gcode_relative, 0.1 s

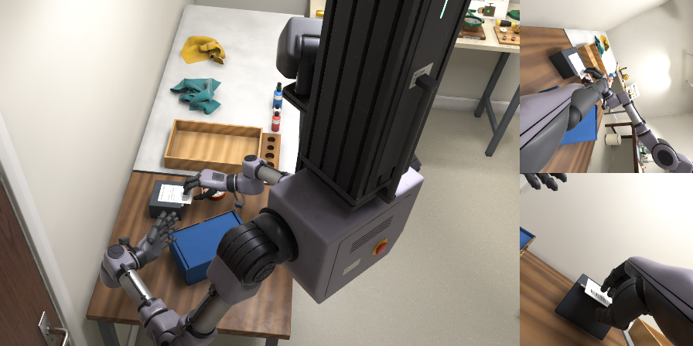R 629 -22 83, 46 51 -73, 49 54 69, 28, tips 15 25 124, 22 69 125, 5 68 125, -11 40 66, -27 37 59. L 407 157 248, -43 -89 15, -79 46 41, 29, tips 56 -104 75, 30 -141 100, 5 -154 102, -20 -145 97, -44 -122 85. Base. Camera -439 651 1562, 50 -46 -73, -63 -78 6

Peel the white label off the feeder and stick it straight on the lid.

T1 G91 G1 X0.1 Y0.3 Z-0.3 A0.0 B0.0 C0.0 S28.4
T2 G91 G1 X0.0 Y0.0 Z0.0 A0.0 B0.0 C0.0 S28.8
